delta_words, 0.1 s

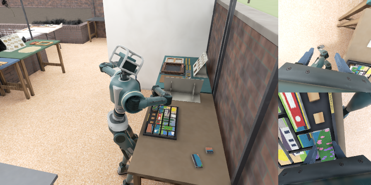R 154 1106 1622, 0 100 0, -98 0 21, 49. L -87 937 1910, 1 100 0, 97 -1 -23, 70. Base. Camera 1983, -1 50 86, 100 1 0

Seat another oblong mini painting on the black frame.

R down 3 away 1 tipaway 0 close 8 B500500500
